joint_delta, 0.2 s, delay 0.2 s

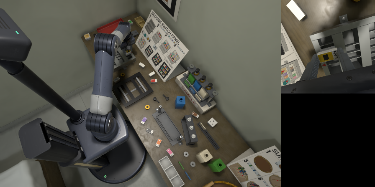R joints -49 59 58 0 63 139, 444 443 102, 0 1 -100, -100 0 0, 44. Torso joints 540. Base. Camera 138 -310 1122, 19 37 -91, 86 -51 -3

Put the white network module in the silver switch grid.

R501522500500478499490 B500500500
